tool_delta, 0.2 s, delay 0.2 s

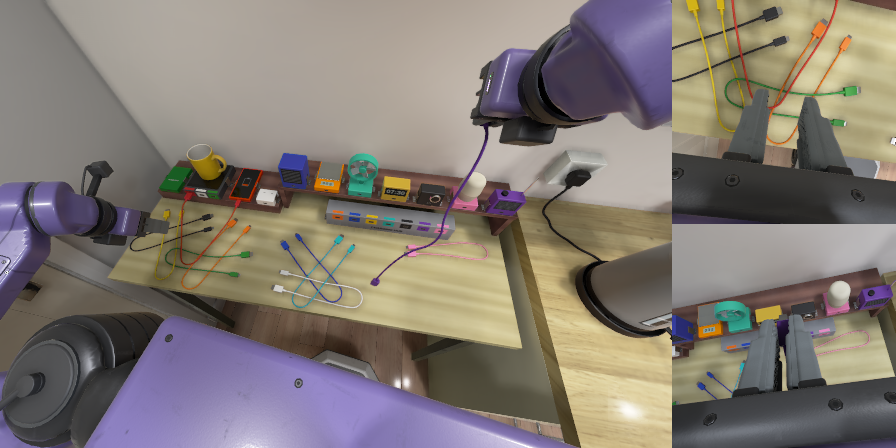R 201 199 298, 13 69 71, 98 0 -18, 11. L -407 482 305, 7 90 43, 99 0 -16, 28. Base. Head 16 57. Camera 679, 0 84 54, 100 0 0

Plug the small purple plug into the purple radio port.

R504498498502499498489 L500500500 B500500500
